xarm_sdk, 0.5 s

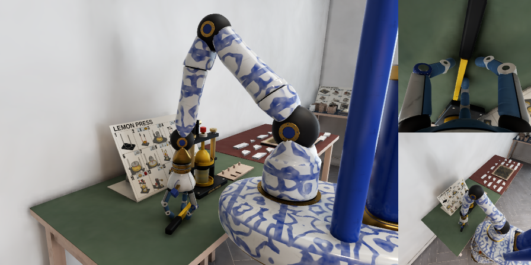R 386 -19 18, 0 0 -100, 96 -28 0, 46, tips 0 -29 146, 28 15 146, -28 18 146. Base. Camera 24 691 493, 38 -89 -24, -92 -40 2
arm.set_servo_cartesian([386.4, -19.5, 17.8, 179.8, -0.1, 73.7])
arm.set_gripper_position(276)
arm.move_thumb(0.0, -28.6, 146.4)
arm.move_index(27.7, 15.3, 146.1)
arm.move_middle(-27.8, 17.6, 145.9)
base.move(0.0, 0.0, 0.0)

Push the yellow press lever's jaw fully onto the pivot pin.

arm.set_servo_cartesian([386.4, -19.5, 26.6, 179.8, -0.1, 73.7])
arm.set_gripper_position(244)
arm.move_thumb(0.0, -28.0, 145.8)
arm.move_index(24.7, 14.3, 146.1)
arm.move_middle(-24.6, 12.3, 146.4)
base.move(0.0, 0.1, 0.0)
